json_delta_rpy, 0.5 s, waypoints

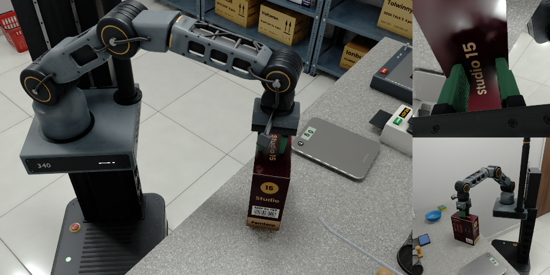R 312 537 1125, 3 0 -100, -23 -97 -1, 36. Camera 937 351 1759, -72 4 -70, 6 100 0

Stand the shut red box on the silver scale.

{"arm": {"position": {"x": -11.3, "y": 4.3, "z": 11.9}, "rotation": {"roll": -4.2, "pitch": -17.1, "yaw": 0.6}, "grip": 0.89}}
